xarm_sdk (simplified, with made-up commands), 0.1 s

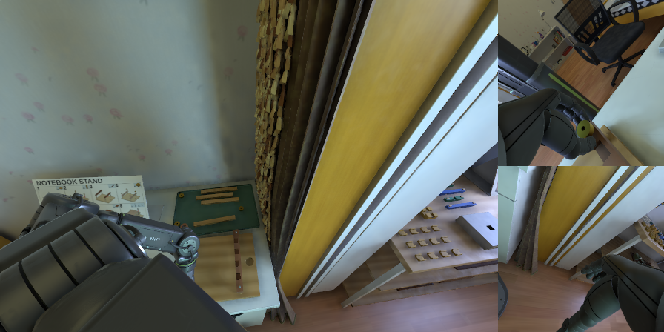R 222 -260 734, -9 -3 -100, 95 29 -10, 81, tips 13 -10 103, 18 89 104, 3 90 105, -11 90 102, -24 88 86. L 132 320 838, 0 0 -100, 87 49 0, 22, tips 13 -21 104, 20 -55 105, 6 -56 105, -9 -35 47, -18 -35 43. Base. Head 35 45. Camera 118 48 1595, 58 41 -70, 58 -81 0
right.set_servo_cartesian([222.4, -259.9, 733.6, -174.4, 0.1, 107.2])
right.set_gripper_position(850)
right.move_thumb(12.5, -10.4, 103.3)
right.move_index(17.7, 89.0, 104.3)
right.move_middle(3.3, 89.6, 105.3)
right.move_ring(-10.5, 89.9, 102.2)
right.move_little(-23.6, 87.9, 85.7)
left.set_servo_cartesian([131.9, 320.4, 838.1, 180.0, 0.0, 119.2])
left.set_gripper_position(236)
left.move_thumb(13.3, -20.6, 103.9)
left.move_index(20.2, -55.1, 105.1)
left.move_middle(5.7, -56.0, 104.8)
left.move_ring(-8.7, -35.0, 47.1)
left.move_little(-18.2, -34.5, 43.0)
base.move(0.0, 0.0, 0.0)
head.move(35.5, 44.6)

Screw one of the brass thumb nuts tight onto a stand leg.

right.set_servo_cartesian([222.0, -259.7, 733.7, -174.4, 0.1, 107.2])
left.set_servo_cartesian([132.0, 321.0, 838.6, 180.1, 0.0, 153.9])
left.set_gripper_position(329)
left.move_thumb(13.4, -17.8, 103.9)
left.move_index(19.7, -61.2, 105.1)
left.move_middle(5.7, -61.7, 104.8)
left.move_ring(-8.8, -34.0, 50.1)
left.move_little(-18.2, -34.0, 45.5)
base.move(0.0, -0.1, 0.0)
head.move(35.3, 44.6)
